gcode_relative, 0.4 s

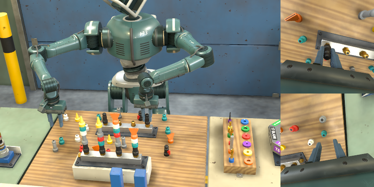R 521 -340 108, 0 -1 -100, -10 -100 1, 36. L 450 81 83, 0 0 -100, -10 -99 0, 19. Base. Camera 2057 207 1179, -86 -8 -51, -6 100 -6

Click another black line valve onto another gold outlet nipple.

T2 G91 G1 X-0.3 Y0.7 Z-6.8 A0.0 B0.0 C0.0 S10.0
